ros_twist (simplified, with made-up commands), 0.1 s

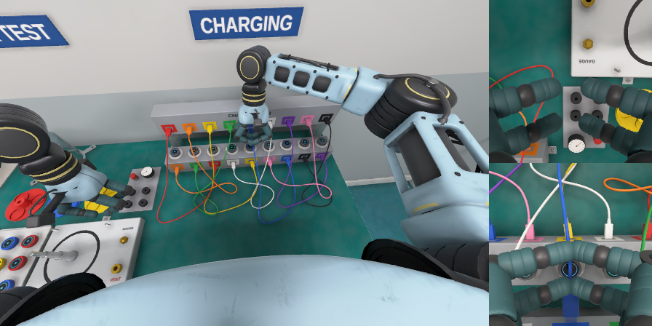R 451 -64 926, -25 2 -97, 0 100 2, 0, tips 19 -3 108, 19 6 110, -19 5 109, -19 -6 109. L 268 303 945, -20 0 -98, 0 100 0, 14, tips 19 15 109, 19 -15 109, -19 -15 109, -19 15 109. Base. Head -6 57. Camera 122 -6 1332, 53 -5 -84, -10 -100 0

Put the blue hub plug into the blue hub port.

right_twist: {linear: {x: 0.059, y: -0.001, z: -0.002}, angular: {x: 0.00, y: 0.00, z: 0.00}}
right_gripper: {position: 0.000}
right_thumb: {thumb_x: 0.000, thumb_y: 0.000, thumb_z: 0.000}
right_index: {index_x: 0.000, index_y: 0.000, index_z: 0.000}
right_middle: {middle_x: 0.000, middle_y: 0.000, middle_z: 0.000}
right_ring: {ring_x: 0.000, ring_y: 0.000, ring_z: 0.000}
left_twist: {linear: {x: 0.000, y: 0.000, z: 0.000}, angular: {x: 0.00, y: 0.00, z: 0.00}}
left_gripper: {position: 0.014}
left_thumb: {thumb_x: 0.000, thumb_y: 0.000, thumb_z: 0.000}
left_index: {index_x: 0.000, index_y: 0.000, index_z: 0.000}
left_middle: {middle_x: 0.000, middle_y: 0.000, middle_z: 0.000}
left_ring: {ring_x: 0.000, ring_y: 0.000, ring_z: 0.000}
cmd_vel: {linear: {x: 0.000, y: 0.000}, angular: {z: 0.00}}
head: {pan: 0.00, tilt: 0.00}
